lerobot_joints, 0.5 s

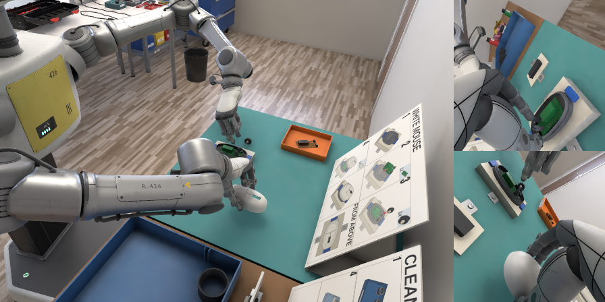R joints 96 56 -104 84 -48 26 118, 725 -98 59, 39 -2 -92, 20 98 7, 52, tips 13 16 134, 26 83 136, 7 84 136, -11 46 60. L joints 91 66 -97 94 -39 36 89, 652 126 73, 41 -12 -90, 18 98 -5, 12, tips 15 -30 135, 17 -70 136, 7 -47 79, -11 -44 71. Torso joints 531. Base. Camera 782 -653 661, -15 76 -64, 97 23 5
{"right_j1.pos": 96.3, "right_j2.pos": 56.4, "right_j3.pos": -103.9, "right_j4.pos": 83.5, "right_j5.pos": -48.1, "right_j6.pos": 25.8, "right_j7.pos": 117.9, "right_grip.pos": 50, "right_thumb_x.pos": 12.8, "right_thumb_y.pos": 15.7, "right_thumb_z.pos": 134.2, "right_index_x.pos": 25.7, "right_index_y.pos": 83.0, "right_index_z.pos": 135.5, "right_middle_x.pos": 6.8, "right_middle_y.pos": 84.1, "right_middle_z.pos": 135.6, "right_ring_x.pos": -11.1, "right_ring_y.pos": 46.5, "right_ring_z.pos": 59.6, "left_j1.pos": 90.7, "left_j2.pos": 66.3, "left_j3.pos": -96.8, "left_j4.pos": 93.8, "left_j5.pos": -38.9, "left_j6.pos": 35.8, "left_j7.pos": 88.9, "left_grip.pos": 12, "left_thumb_x.pos": 15.2, "left_thumb_y.pos": -30.3, "left_thumb_z.pos": 134.8, "left_index_x.pos": 16.6, "left_index_y.pos": -70.2, "left_index_z.pos": 135.5, "left_middle_x.pos": 6.8, "left_middle_y.pos": -47.1, "left_middle_z.pos": 79.0, "left_ring_x.pos": -10.8, "left_ring_y.pos": -43.7, "left_ring_z.pos": 71.2, "t1.pos": 530.6, "forward.pos": 0.0, "left.pos": 0.0, "turn_left.pos": 0.0}

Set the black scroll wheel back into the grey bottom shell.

{"right_j1.pos": 96.3, "right_j2.pos": 56.4, "right_j3.pos": -103.9, "right_j4.pos": 83.6, "right_j5.pos": -48.1, "right_j6.pos": 25.8, "right_j7.pos": 117.9, "right_grip.pos": 35, "right_thumb_x.pos": 15.8, "right_thumb_y.pos": 38.7, "right_thumb_z.pos": 130.2, "right_index_x.pos": 24.5, "right_index_y.pos": 72.0, "right_index_z.pos": 133.7, "right_middle_x.pos": 6.1, "right_middle_y.pos": 73.8, "right_middle_z.pos": 133.3, "right_ring_x.pos": -11.1, "right_ring_y.pos": 46.4, "right_ring_z.pos": 59.5, "left_j1.pos": 85.4, "left_j2.pos": 67.9, "left_j3.pos": -93.7, "left_j4.pos": 85.5, "left_j5.pos": -34.9, "left_j6.pos": 43.5, "left_j7.pos": 78.7, "left_grip.pos": 11, "left_thumb_x.pos": 15.1, "left_thumb_y.pos": -30.3, "left_thumb_z.pos": 134.8, "left_index_x.pos": 16.4, "left_index_y.pos": -69.5, "left_index_z.pos": 135.6, "left_middle_x.pos": 6.9, "left_middle_y.pos": -47.2, "left_middle_z.pos": 79.7, "left_ring_x.pos": -10.8, "left_ring_y.pos": -43.9, "left_ring_z.pos": 70.9, "t1.pos": 530.7, "forward.pos": 0.0, "left.pos": 0.0, "turn_left.pos": 0.0}
